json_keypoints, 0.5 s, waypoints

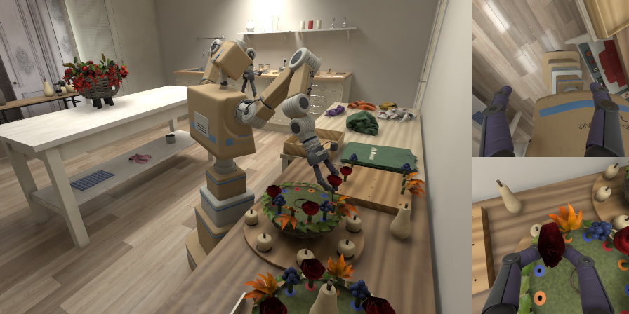R 62 -715 170, 10 -61 -79, -99 -17 0, 2, tips 0 -10 145, 0 9 146. L 251 130 315, 0 0 -100, 0 -100 0, 126, tips 0 75 146, 0 -74 147. Base. Camera -580 -1238 648, 43 80 -42, 87 -48 -4
{"right": {"points": [49.7, -642.0, 265.0, 72.7, -713.1, 170.4, 51.3, -716.7, 170.4], "thumb": [0.0, -9.8, 145.0], "index": [0.0, 8.6, 145.6]}, "left": {"points": [251.0, 130.4, 434.9, 250.8, 57.4, 314.9, 250.7, 203.5, 314.9], "thumb": [0.0, 74.6, 146.0], "index": [0.0, -74.0, 146.6]}, "base": [0.0, 0.0, 0.000]}

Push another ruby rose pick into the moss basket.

{"right": {"points": [50.0, -643.9, 252.7, 72.2, -715.2, 158.2, 52.5, -718.5, 158.2], "thumb": [0.0, 0.3, 140.3], "index": [0.0, -6.2, 139.1]}, "left": {"points": [251.0, 130.3, 434.9, 250.8, 57.3, 314.8, 250.7, 203.4, 314.9]}, "base": [0.2, 0.0, 0.000]}
